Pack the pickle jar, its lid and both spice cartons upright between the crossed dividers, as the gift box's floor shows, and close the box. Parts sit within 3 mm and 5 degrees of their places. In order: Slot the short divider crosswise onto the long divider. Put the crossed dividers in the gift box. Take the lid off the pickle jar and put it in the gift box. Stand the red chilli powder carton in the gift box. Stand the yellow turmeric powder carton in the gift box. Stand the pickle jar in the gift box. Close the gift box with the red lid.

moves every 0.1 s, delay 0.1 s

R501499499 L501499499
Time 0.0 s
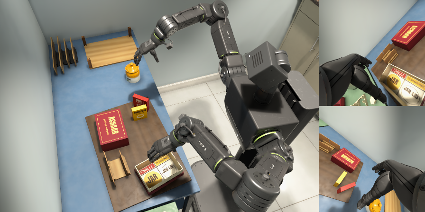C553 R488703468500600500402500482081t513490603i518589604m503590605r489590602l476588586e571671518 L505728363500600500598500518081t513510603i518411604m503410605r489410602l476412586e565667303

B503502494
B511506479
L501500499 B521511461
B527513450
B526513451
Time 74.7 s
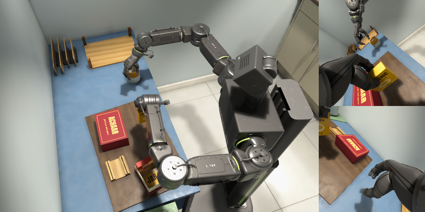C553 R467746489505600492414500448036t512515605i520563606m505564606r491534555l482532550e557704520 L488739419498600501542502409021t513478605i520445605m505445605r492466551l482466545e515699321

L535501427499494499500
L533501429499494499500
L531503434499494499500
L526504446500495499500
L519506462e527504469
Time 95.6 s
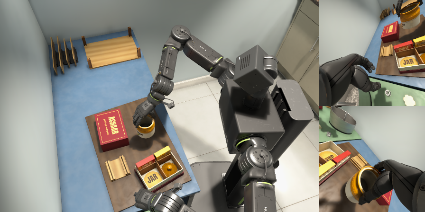C553 R488740403500600501414500449079t512496605i518591603m503585606r490583602l476582589e523688489 L491737320504600508588500452035t513485605i520436606m505437606r492467556l483467550e573707269

R517498424i498494502e470489429
R516498424e476492426
R516499425e482494426
R515500430
R514501438
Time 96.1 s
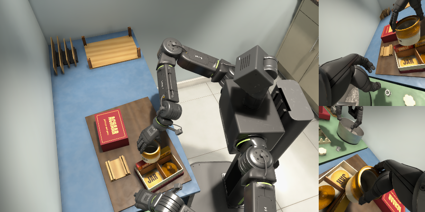C553 R495741371500600501414501449079t512496605i517591603m503585606r490583602l476582589e514684459 L491738319504600508588500452035t513485605i520436606m505437606r492467556l483467550e573707269

R510503454
R507503471
R503502487t499518502i499495502r500497501
hold
hold
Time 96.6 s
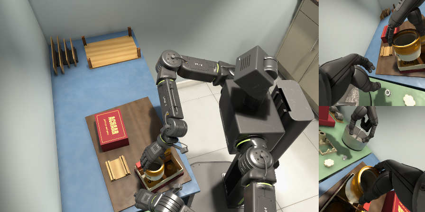C553 R497742358500600500414500449080t512496605i517592603m503585606r489583603l476582589e513686446 L491737319504600508588500452035t513485605i520436606m505437606r492467556l483467550e573707269

hold
hold
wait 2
R501498502
R501498503
hold
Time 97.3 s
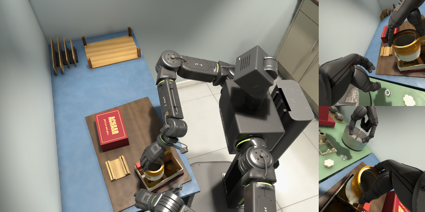C553 R497742358500600500414500449080t512497605i517592603m503585606r489583603l476582589e513686446 L491737319504600508588500452035t513485605i520436606m505437606r492467556l483467550e573707269

hold
hold
R499499501499500500500
R497500502498500500500t498517502m502489501r500498500
R496507502497500500500 L501499501
R497515502497500500500
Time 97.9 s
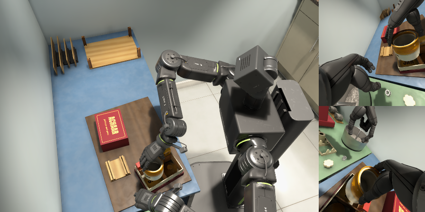C553 R496743359500600499414499449080t512496605i517592603m503586606r489583603l476582589e512686447 L491737319504600508588500452035t513485605i520436606m505437606r492467556l483467550e573707269

R499523502e496513500
R500527501i499495501r501496501e496514498
R501529501e496515497
R502530501e496517496
R501529501e496518497
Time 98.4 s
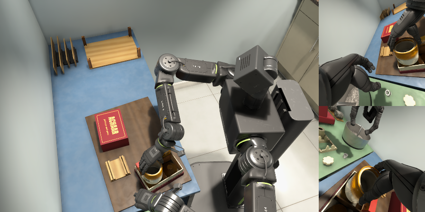C553 R496754359500600497414499449079t512496605i517591603m504585606r490583603l476582589e511693446 L491737319504600508588500452035t513485605i520436606m505437606r492467556l483467550e573707269

R501529502r500497500e497516496
R501527501
R502524501
R502518501
R501511501
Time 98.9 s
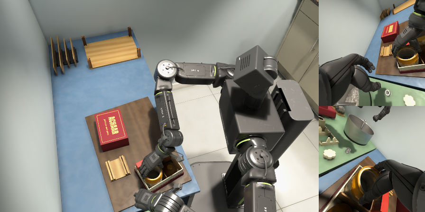C553 R496766359500600497414499449079t512496605i517591603m504586606r489583603l476582589e510699445 L491737319504600508588500452035t513485605i520436606m505437606r492467556l483467550e573707269

R501505501
hold
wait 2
R501499501t500508502i500498501m500494501r500498500
Rt500499500i500499500m500499500r500499500l500501500
Ri500501499m500501500r500501500
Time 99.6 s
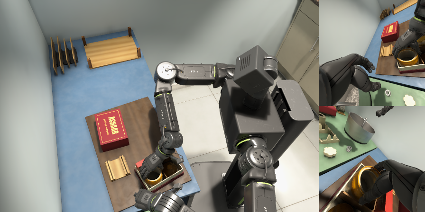C553 R496767359500600497414499449081t512493604i517592602m503587606r489584602l476582589e509700445 L491737319504600508588500452035t513485605i520436606m505437606r492467556l483467550e573707269

Rt500499500i500502499m500502500r500502500l500502499
Ri500503499m500503500r500503500l500502499
Rt500499500i500503498m500503499r500503500l500503499
Rt500491495i500506496m500508496r500511497l501504497
Rt501490495i500504497m500506496l500508495
Rt501493496i500502499m500505497r500507497l500508495
Ri501498502
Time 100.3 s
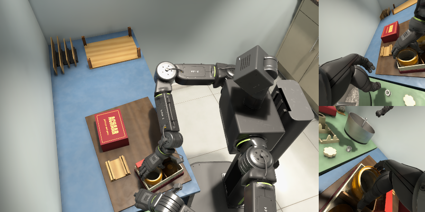C553 R496767359500600497414499449081t512485600i517598598m503594603r489595600l477588586e509700445 L491737319504600508588500452035t513485605i520436606m505437606r492467556l483467550e573707269

hold
Rl500502499
hold
Rt500499500
R501495501t500499500
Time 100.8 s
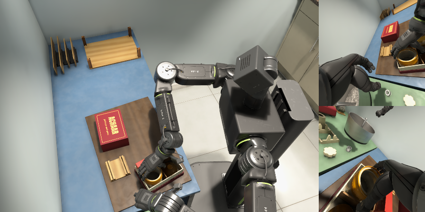C553 R496767359500600497414499449081t513484600i518596601m503596602r489596599l477593582e509700445 L491737319504600508588500452035t513485605i520436606m505437606r492467556l483467550e573707269

R501485501
R501474501
R501463501e504477503
R502465502
R502476501
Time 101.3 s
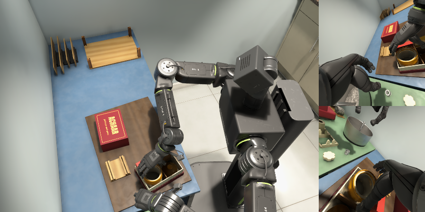C553 R496756359500600497414498449081t513483600i518596601m503596602r489596599l477593582e510694446 L491737319504600508588500452035t513485605i520436606m505437606r492467556l483467550e573707269

hold
hold
hold
hold
R501493501
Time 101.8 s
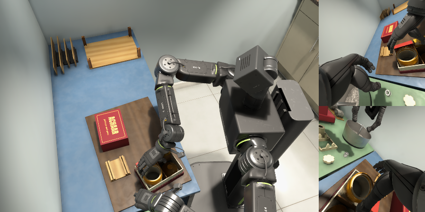C553 R496755359500600497414499449081t513483600i518596601m503596602r489596599l477593582e511692446 L491737319504600508588500452035t513485605i520436606m505437606r492467556l483467550e573707269

R501487501
R501482501
R501482502
R501487501
R501493501
